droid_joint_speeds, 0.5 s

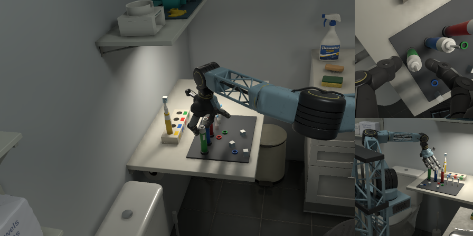R joints -72 71 -87 97 71 69 79, 755 257 974, 25 -11 -96, -23 -97 5, 40, tips 0 -33 176, 30 124 157, 0 30 178, -30 124 157. Torso joints 470. Base. Camera 35 1268 1800, 55 -65 -52, -81 -58 -12

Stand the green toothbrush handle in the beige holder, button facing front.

[0.00, 0.02, -0.01, 0.00, 0.02, 0.01, -0.01, 0.87, 0.000, 0.020, 0.000, 0.000, 0.000, 0.000, 0.000, -0.020, 0.000, 0.000, 0.000, 0.000, 0.001, 0.000, 0.000, 0.000]
